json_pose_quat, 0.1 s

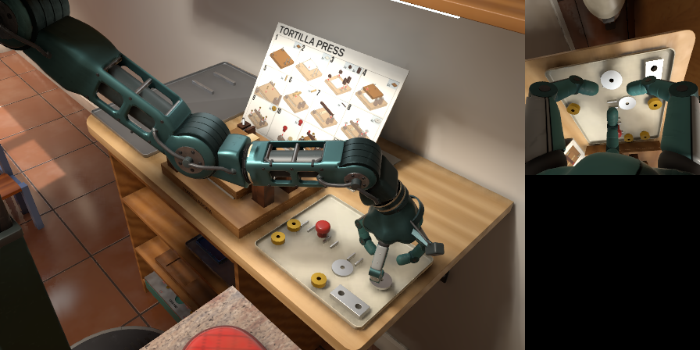R 401 -527 60, 0 0 -100, -71 70 0, 45, tips 0 -31 137, 27 15 137, -26 15 137. Base. Camera -172 -780 723, 57 55 -61, 69 -72 -1
{"arm": {"position": [0.401, -0.527, 0.060], "rotation": [0.003, -0.387, 0.922, 0.001], "gripper": 0.045, "thumb": [0.000, -0.031, 0.137], "index": [0.027, 0.015, 0.137], "middle": [-0.026, 0.015, 0.137]}, "base": [0.000, 0.000, 0.000]}

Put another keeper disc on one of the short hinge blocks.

{"arm": {"position": [0.400, -0.526, 0.042], "index": [0.027, 0.016, 0.137]}}
